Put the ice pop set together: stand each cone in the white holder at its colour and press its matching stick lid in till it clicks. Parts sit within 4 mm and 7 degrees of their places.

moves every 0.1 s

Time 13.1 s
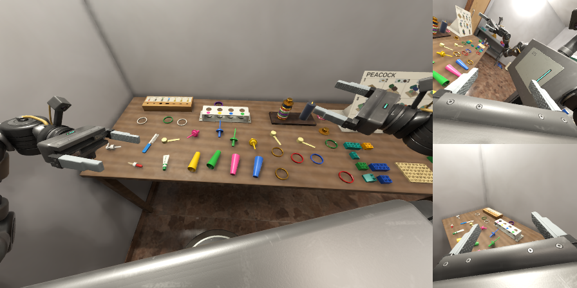C552 R578559339432507573570477568110e648592245 L448567297598507484488458410110e362600258 E489552

hold
R500498500 L500498500
R500495500e500495500 L500495500e500495500
R500490500e500490500 L500490500e500490499
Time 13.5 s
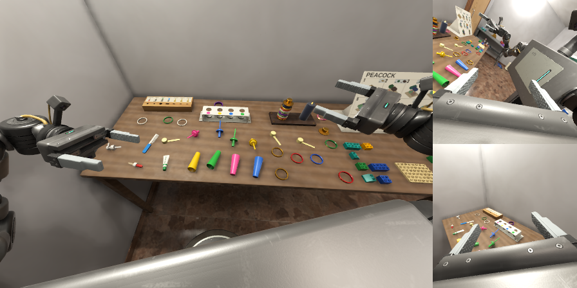C552 R578559339432507573570477568110e648592245 L448566297598507484488458410110e362600258 E489552

R500485500e499485499 L500485499e500484499
R500480499e500480499 L500481499e500480499
R500475500e501476501 L500475500e500477501
R500472500e502474503 L500472500e500476503
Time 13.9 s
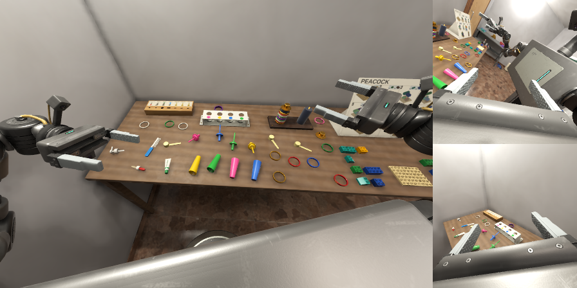C552 R578558340432507573570476568110e649593246 L448566297598507484489458410110e362601258 E489552

R500474500e501475502 L500474500e500476502
R500477500e500477500 L500477500e500477500
R500478500e500478500 L500477500e500477500
R500477500e500478500 L500477500e500478500
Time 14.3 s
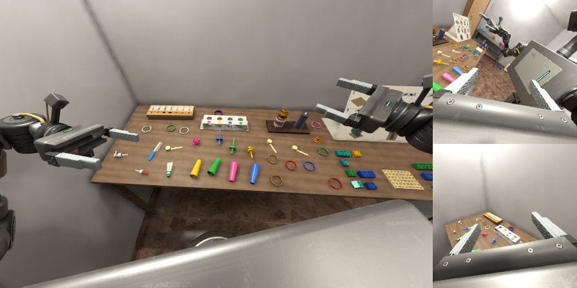C552 R578557340432507573570476568110e649592246 L448565297598507484488458410110e362600259 E489552

R500478500e500479499 L500479500e500478499
R500478500e500478499 L500479500e500478499
R500478500e500478500 L500477500e500478500
R500478499e500479500 L500478500e500479500
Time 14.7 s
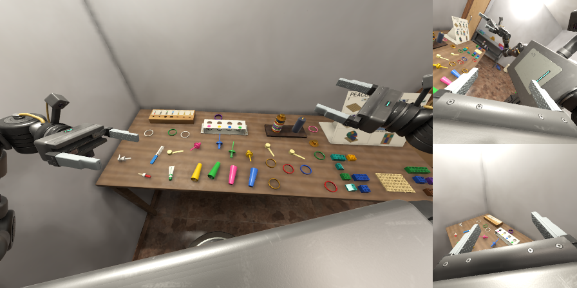C552 R578557340432507573570476568110e649591246 L448565297598507484488458410110e362599259 E489552

R500478500e500478500 L500478500e500479500
R500479500e500479499 L500479500e500479499
R500479500e500478500 L500478500e500478500
R500478500e500479500 L500478499e500479500
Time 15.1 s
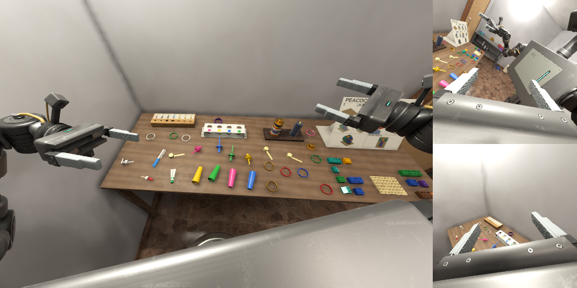C552 R578557339432507573570477568110e649592246 L448565297598507484488458410110e362600259 E489552

R500478500e500478500 L500478499e500479500
R500479500e500479500 L500479500e500479499
R500480500e499480499 L500480500e500479499
R500479500e499479500 L499479500e500478499
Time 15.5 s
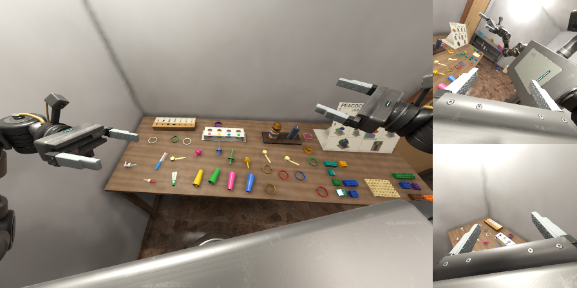C552 R578558340432507573570476568110e649592246 L448565297598507484488458410110e362600259 E489552

R500476500e500477500 L500477500e500477500
R500476499e500476500 L500476500e500477500
R500479499e500479499 L500479500e500478499
R500484500e498482498 L500484500e500480498
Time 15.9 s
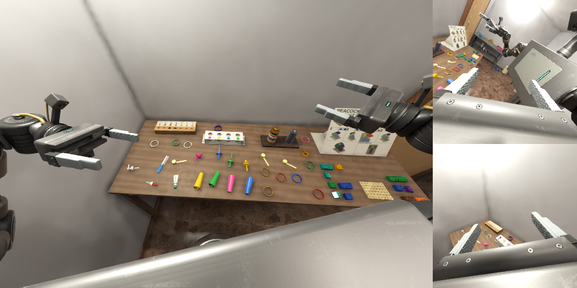C552 R578558339432507573570476568110e649592246 L448565297598507484488459410110e362600259 E489552

R500488500e498487498 L500489500e500485497
R500494500e499493498 L500494500e500492498
hold
hold
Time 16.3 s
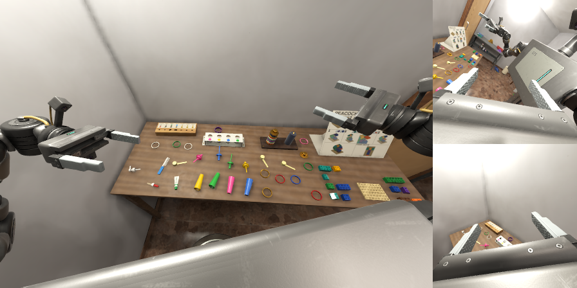C552 R578559339432507573570477568110e648593245 L448567297598507484488458410110e362600258 E489552

hold
B501500497
B503500490
B505500480
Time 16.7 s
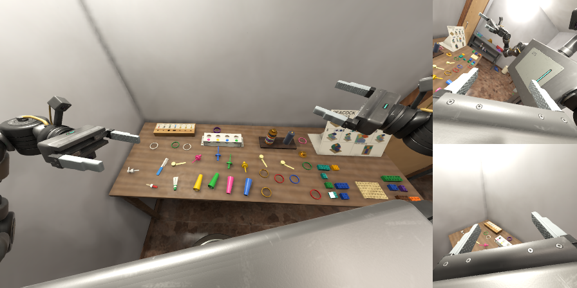C552 R578559339432507573570476568110e648592246 L448567297598507484488459410110e362600257 E489552

B508500469
R501500501 B511500460
B514499451
R501500500 B516499444
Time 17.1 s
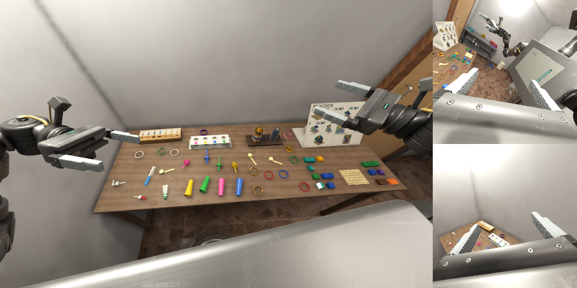C552 R578559339432507573570476568110e648592248 L448567297598507484488459410110e362600254 E489552

R501500500 L501500501 B517499438
R501500500 B519499433
B521499426
B521498423
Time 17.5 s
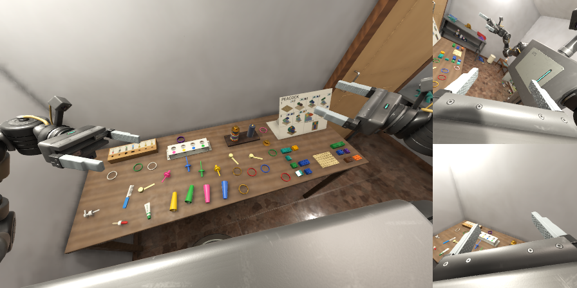C552 R578559339432507573570476568110e648593248 L448567297598507484488459410110e362600253 E489552

B521498421
R502500500 B522498421
L501499499 B522498423
B522498423
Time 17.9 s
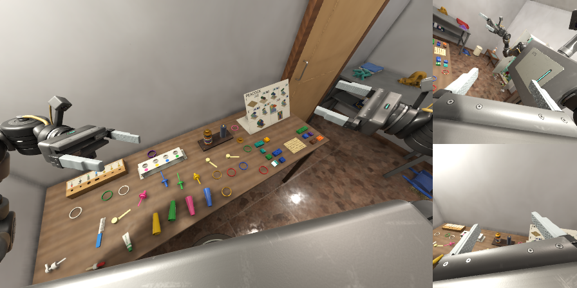C552 R579559339432507573570477568110e648593248 L448567297598507484488458410110e361600253 E489552

B521498427
B519498431
B517499438
B516499443
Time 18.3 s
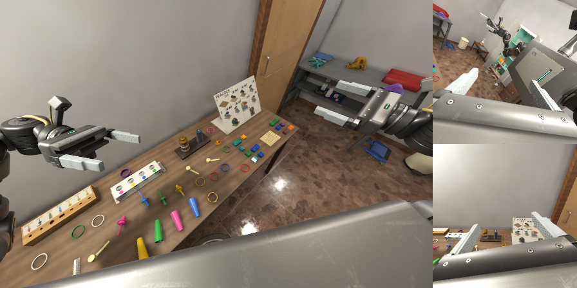C552 R579559339432507573570477568110e648593247 L448567297598507484488458410110e362600254 E489552

R499499498 B514499449
B512499457
R499500500 B509499468
L499500499 B506499477
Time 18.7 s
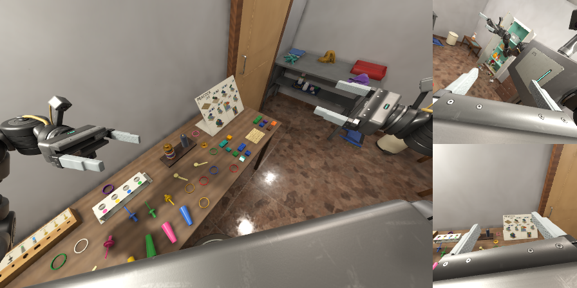C552 R578559339432507573570477568110e648593245 L448567297598507484488458410110e362600256 E489552

R499499500 B503499487
R498499499
L499499498
hold
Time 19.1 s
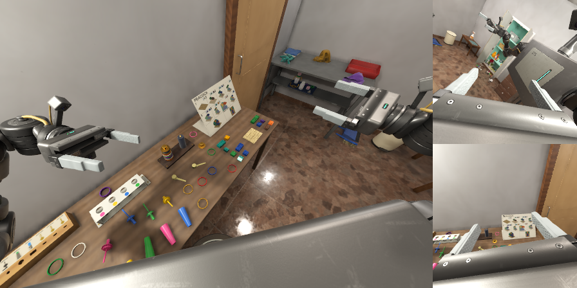C552 R578559339432507573570476568110e648592245 L448566297598507484488458410110e362600258 E489552

hold
hold
E505501
E526504
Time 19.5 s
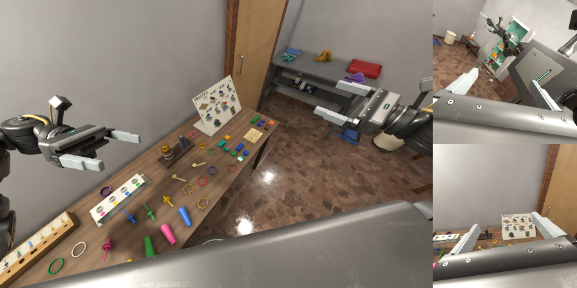C552 R579559339433507573570477567110e648592243 L448566297598507483487458410110e362600260 E490552

E552509
E571512
E568512
E546508
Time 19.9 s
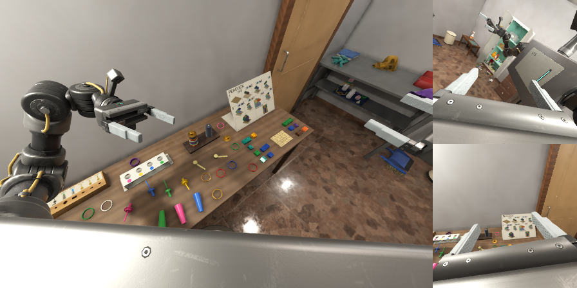C555 R605558314455507589586476546110e647592204 L468566310590507457464458417110e375599296 E505555

hold
hold
hold
hold
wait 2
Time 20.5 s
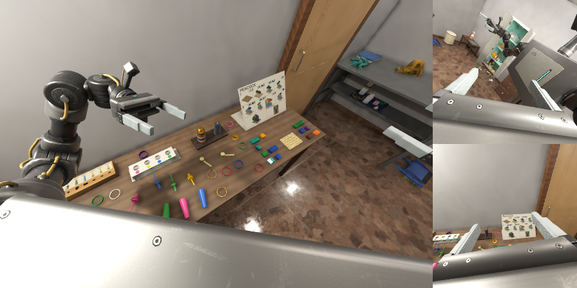C555 R609558309459507591588476541110e645591197 L472565311588507453460458419110e379599303 E508555

L501507500498500503460
L502516500496500507460
L504529500492500514460e493489502
L506540500488500521467e488480504
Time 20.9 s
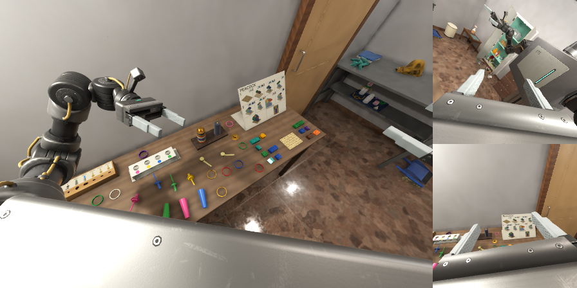C555 R609558309459507591588476541110e645591197 L473572311587513452464450421079e378597303 E508555

L506549500485499526500e490477507
L505553501484497529500e494477510
L505553501484495530500e497476513
L504553501485494531500e501476516
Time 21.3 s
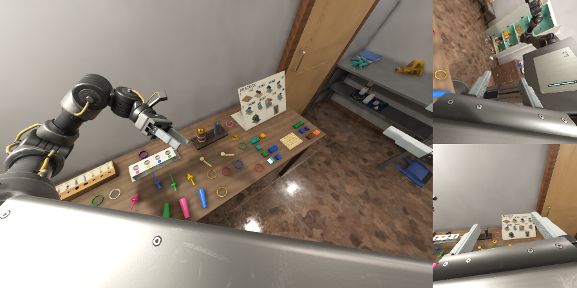C555 R609558309459507591588477541110e645591197 L476593311579534449491424435061e375588307 E508555

L503553501486492531500e506480517
L503553501486490531500e511485518
L503553501488489531500e515490518
L503553501489488531500e518491519
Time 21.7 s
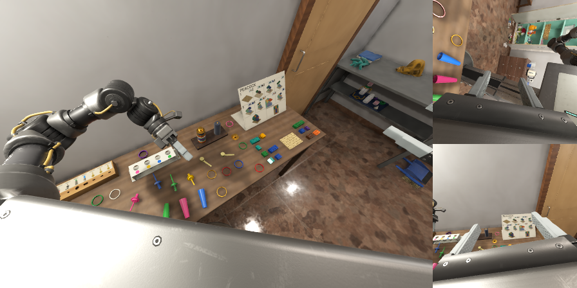C555 R609558309459507591588476541110e645591197 L477614312566556449534418453061e379581314 E508555

L503553501490486530500e520491519
L502553501492485530500e523496518
L502554501493483530500e526499518
L502553501494482529500e529504517
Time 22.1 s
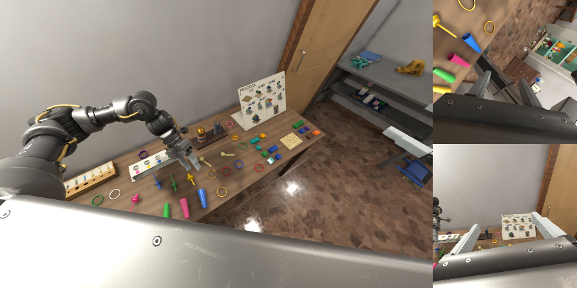C555 R609558309459507591588477541110e645591197 L478637312548574453573436475061e388580322 E508555

L502553502496481528500e531504516
L501554501498481527500e534511513
L501555501499481526500e536511512
L501556500500481525500e540513511
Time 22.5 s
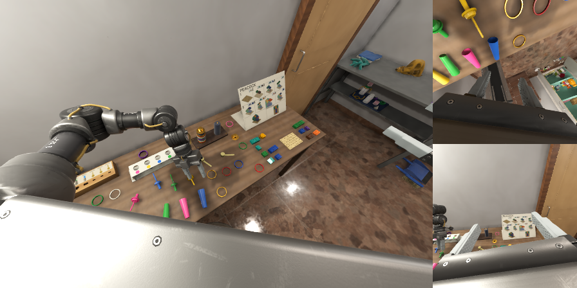C555 R609558309459507591588476541110e645591197 L479659313529587459595469501061e402583327 E508555

L501555500501481523500
L501552499502483520500
L501545498503487515500
L500537498503491510500
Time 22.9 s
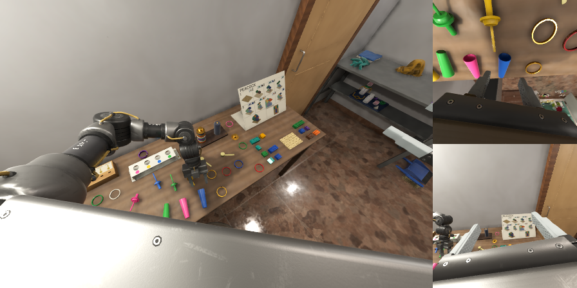C555 R609558309459507591588477541110e645591197 L479678312513593465597495522061e416592328 E508555

L500526498
L500516498
L500507500500500500500
hold
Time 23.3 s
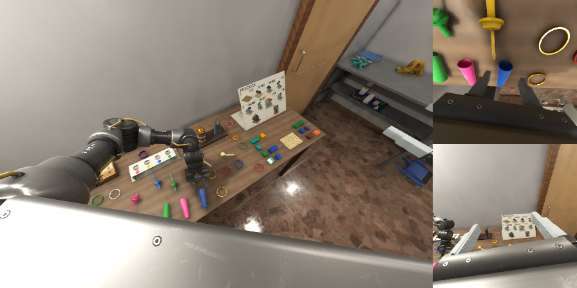C555 R609558309459507591588476541110e645591197 L479688312509594467596500527061e420596326 E508555

hold
hold
L501505497
L501512495
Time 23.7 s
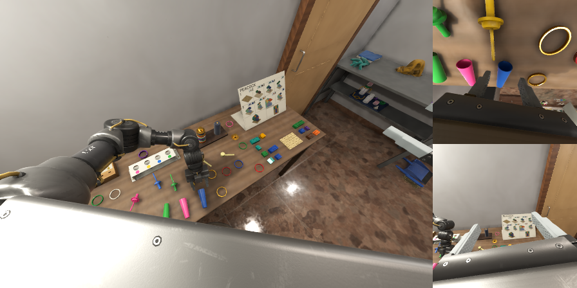C555 R609558309459507591588477541110e645591197 L480690311509594467596500527061e420597326 E508555

L502520492
L502524491
L502524491
L502519493
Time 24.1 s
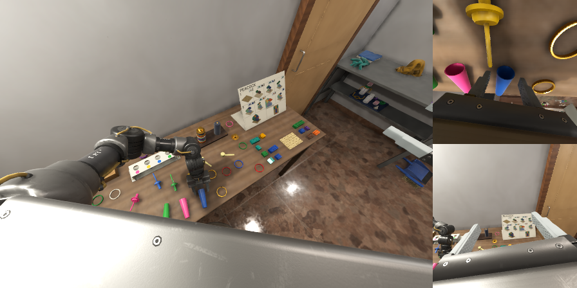C555 R609558309459507591588477541110e645591197 L480699308509594467596500527061e422602323 E508555

L502513495
L500508497
hold
L500501500
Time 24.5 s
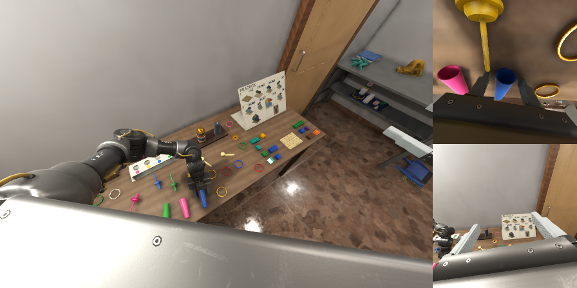C555 R609558309459507591588476541110e645591197 L481702307509594467596500527061e423605322 E508555

hold
L500500500500500500471
hold
hold
hold
